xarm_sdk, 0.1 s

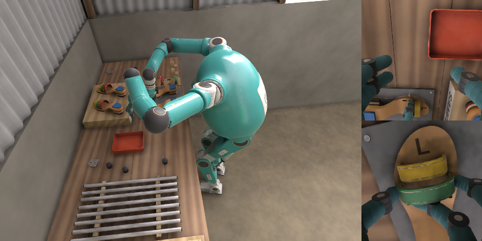R 434 50 47, 3 1 -100, 20 -98 -1, 39, tips 0 -36 145, 12 46 146, -12 -6 142. L 385 294 200, -1 0 -100, 95 32 -1, 73, tips 0 46 145, 12 -44 146, -12 -44 147. Base. Camera -45 1010 956, 21 -67 -71, -97 -25 -4
right.set_servo_cartesian([433.7, 49.8, 46.8, -179.6, -1.6, 11.3])
right.set_gripper_position(260)
right.move_thumb(0.0, -35.7, 145.3)
right.move_index(11.5, 45.7, 146.5)
right.move_middle(-11.5, -5.8, 142.5)
left.set_servo_cartesian([385.4, 294.4, 200.2, -179.4, -0.3, 108.7])
left.set_gripper_position(492)
left.move_thumb(0.0, 45.7, 145.4)
left.move_index(11.5, -44.4, 146.4)
left.move_middle(-11.5, -44.5, 146.5)
base.move(0.0, 0.0, 0.0)

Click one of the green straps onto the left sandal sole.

right.set_servo_cartesian([433.7, 49.9, 45.5, -179.6, -1.6, 11.3])
right.set_gripper_position(157)
right.move_thumb(0.0, -24.7, 143.3)
right.move_index(11.5, 29.5, 145.2)
right.move_middle(-11.5, -5.6, 142.5)
left.set_gripper_position(490)
left.move_thumb(0.0, 45.9, 145.8)
left.move_index(11.5, -44.3, 146.4)
left.move_middle(-11.5, -44.4, 146.6)
base.move(-0.1, -0.1, 0.0)
